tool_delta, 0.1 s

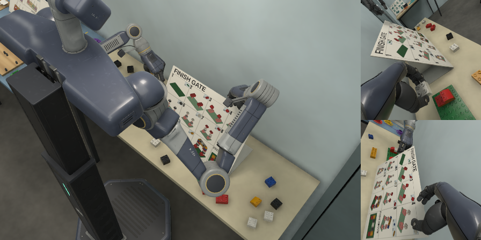R 195 1018 811, 0 100 0, -30 0 96, 42, tips 15 18 124, 24 75 125, 6 75 125, -10 40 66, -22 39 59. L -123 1181 1104, 3 100 -3, -73 4 68, 26, tips 15 -25 124, 23 -66 125, 6 -65 125, -10 -42 56, -22 -42 51. Base. Camera 1328, 0 80 60, 100 1 0

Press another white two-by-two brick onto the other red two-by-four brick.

R500500500t500500500i500500500m500500500r500500499l500500500 L489507546498499499485t502469489i498515495m499516493r500500501l501501501 B500500500
